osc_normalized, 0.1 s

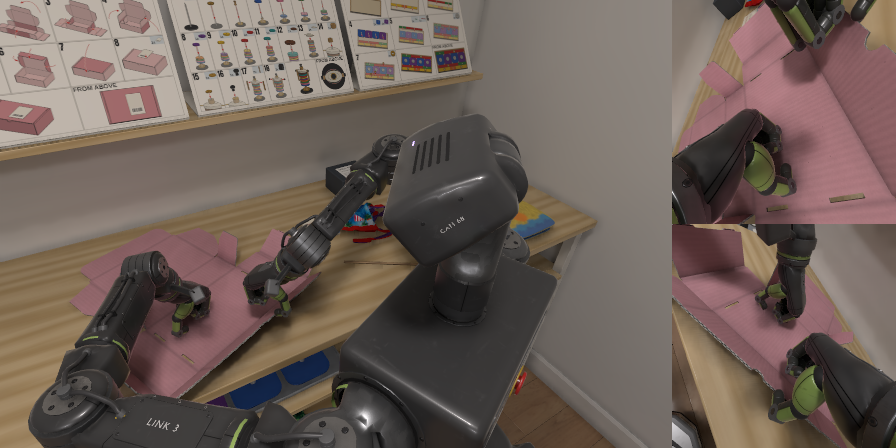R 416 -37 796, -2 0 -100, 97 22 -2, 12, tips 16 14 108, 20 37 69, 6 44 74, -10 41 66, -21 39 60. L 540 59 744, -3 17 -98, -22 96 18, 7, tips 13 -19 106, 20 -37 68, 6 -44 74, -10 -40 66, -22 -39 60. Base. Camera -79 387 1466, 49 -66 -57, -80 -61 2

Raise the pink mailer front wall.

[0.027, -0.004, 0.003, -0.020, 0.101, 0.000, 0.81, 0.000, 0.000, 0.000, 0.000, 0.000, 0.000, 0.000, 0.000, 0.000, 0.000, 0.000, 0.000, 0.000, 0.000, 0.000, 0.000, 0.000, 0.000, 0.000, 0.000, 0.000, 0.82, 0.000, 0.000, 0.000, 0.000, 0.000, 0.000, 0.000, 0.000, 0.000, 0.000, 0.000, 0.000, 0.000, 0.000, 0.000, 0.000, 0.000, 0.000]
